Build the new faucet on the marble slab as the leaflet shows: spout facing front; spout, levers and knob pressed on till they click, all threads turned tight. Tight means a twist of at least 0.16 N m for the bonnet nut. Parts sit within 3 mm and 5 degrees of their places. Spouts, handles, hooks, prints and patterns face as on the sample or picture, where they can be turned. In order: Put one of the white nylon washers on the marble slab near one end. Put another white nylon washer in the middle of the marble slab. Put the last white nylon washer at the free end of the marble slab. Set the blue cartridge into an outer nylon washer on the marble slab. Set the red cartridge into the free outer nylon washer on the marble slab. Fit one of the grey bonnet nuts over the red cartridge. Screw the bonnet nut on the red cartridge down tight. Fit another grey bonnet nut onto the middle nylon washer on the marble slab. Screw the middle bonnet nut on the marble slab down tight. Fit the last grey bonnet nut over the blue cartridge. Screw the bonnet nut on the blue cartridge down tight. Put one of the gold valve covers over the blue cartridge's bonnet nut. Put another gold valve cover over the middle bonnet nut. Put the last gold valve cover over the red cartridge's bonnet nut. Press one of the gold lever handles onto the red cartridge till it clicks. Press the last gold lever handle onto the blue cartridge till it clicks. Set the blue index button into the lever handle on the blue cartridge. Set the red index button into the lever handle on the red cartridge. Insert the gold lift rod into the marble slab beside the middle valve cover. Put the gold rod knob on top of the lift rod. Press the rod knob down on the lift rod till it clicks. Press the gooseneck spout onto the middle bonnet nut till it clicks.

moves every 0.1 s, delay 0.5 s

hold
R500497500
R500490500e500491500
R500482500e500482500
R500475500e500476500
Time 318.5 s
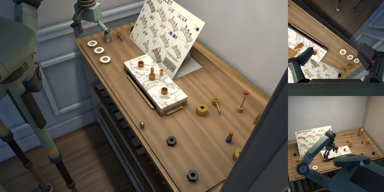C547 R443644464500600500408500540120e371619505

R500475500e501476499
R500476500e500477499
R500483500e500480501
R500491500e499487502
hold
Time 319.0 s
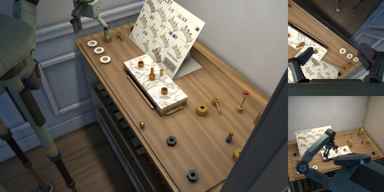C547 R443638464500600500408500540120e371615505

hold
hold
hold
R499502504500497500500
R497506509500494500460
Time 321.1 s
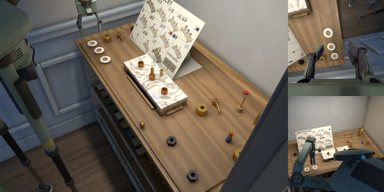C547 R432661506500600499407500464072e344620508

R493538530501480500500
R495535521501484500500
R498526510501489500500
R500516504501494500500
R501507500500497500500
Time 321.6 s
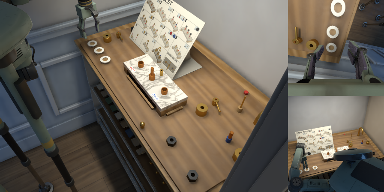C547 R425678529500600499429499430072e338627508

R500503500500499500500
hold
R500500500
hold
hold
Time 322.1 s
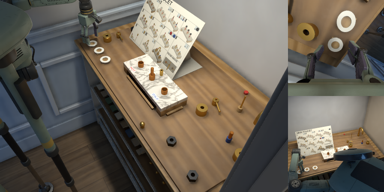C547 R423693538500600500449500414072e338633509

R500505501
R499510502
R499513502
R499511501
R500507500
R500503500
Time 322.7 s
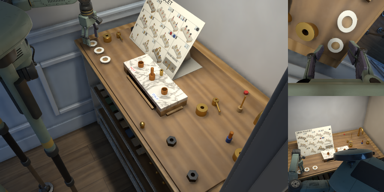C547 R423694538500600500449500414072e338634509

hold
R500500500500500500476
hold
hold
hold
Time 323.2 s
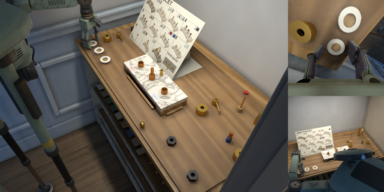C547 R423698539500600500449500414072e337636510

hold
hold
hold
hold
hold
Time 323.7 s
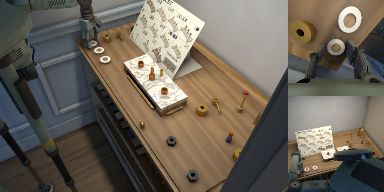C547 R423699539500600500449500414059e337636510

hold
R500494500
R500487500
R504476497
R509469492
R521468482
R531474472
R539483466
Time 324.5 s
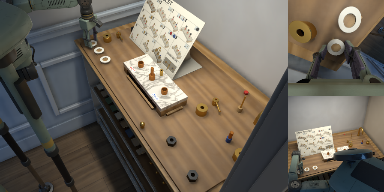C547 R423699539500600500449500414051e337636510

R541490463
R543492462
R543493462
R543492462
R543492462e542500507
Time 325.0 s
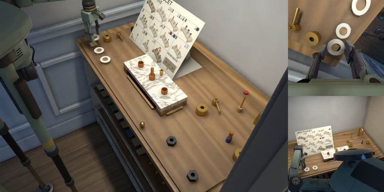C547 R430684532500600500450500414052e343628510

R542493463e544509508
R544493462
R543493462
R543492462
R542493462
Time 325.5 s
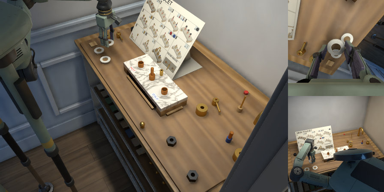C547 R452680512499600500449500414051e362622513

R542494463
R538499467
R531504473
R519509483
R509511492
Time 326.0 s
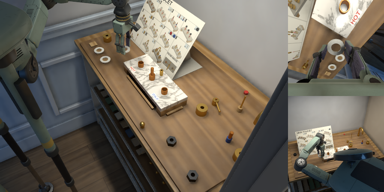C547 R473676493499600500450500414051e386622514

R502508498
hold
hold
R500500501
hold
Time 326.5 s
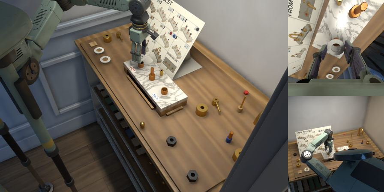C547 R490676477499600500449500414051e406621508

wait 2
R500505500
R500510501
R500515501
R500516500
R500515499
R500515500
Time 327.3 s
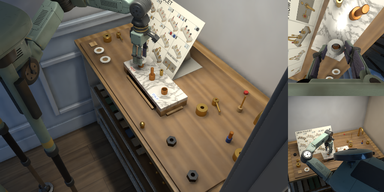C547 R491678477500600500449500414051e407622508

hold
R500502500
hold
hold
R500500500500500500516
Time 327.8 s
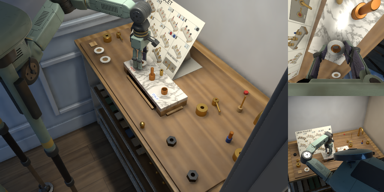C547 R491685477500600500449500414050e407625509

hold
hold
hold
hold
hold
hold
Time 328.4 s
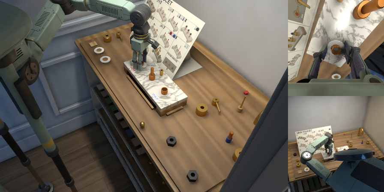C547 R491687477500600500449500414050e407626510

hold
R500495500
R499489501500500500506
R496481504500499500500
R490478508500498500500
R478482517500496500500
R467490526500495500500
